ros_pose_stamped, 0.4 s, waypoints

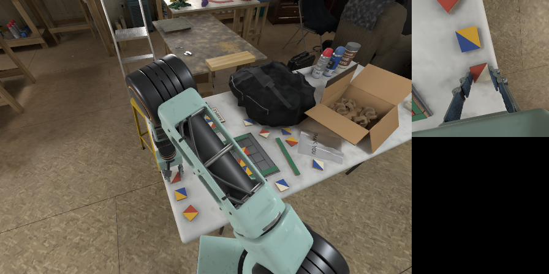R 391 325 28, 0 0 -100, -44 90 0, 47. Base. Camera -3 142 799, 64 6 -77, 9 -100 0
pose: {position: {x: 0.3914, y: 0.3251, z: 0.0284}, orientation: {x: 0.227, y: -0.974, z: 0.001, w: 0.001}}
gripper: {position: 0.0473}
base: {forward: 0.0000, left: 0.0000, turn_left: 0.000}

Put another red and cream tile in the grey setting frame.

pose: {position: {x: 0.3914, y: 0.3251, z: 0.0404}, orientation: {x: 0.223, y: -0.975, z: 0.001, w: 0.001}}
gripper: {position: 0.0435}
base: {forward: 0.0001, left: -0.0001, turn_left: 0.000}
